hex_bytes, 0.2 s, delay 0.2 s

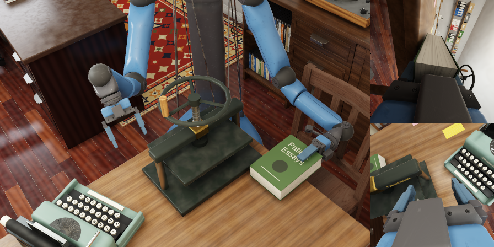R -291 999 929, 33 77 -55, -90 7 -43, 94. L 287 1207 933, -80 3 -60, -3 -100 -2, 64. Camera 1247, -8 71 70, 99 11 0

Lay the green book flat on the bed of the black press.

7FA8047FA8008008000007288799CE8167917FB6C9
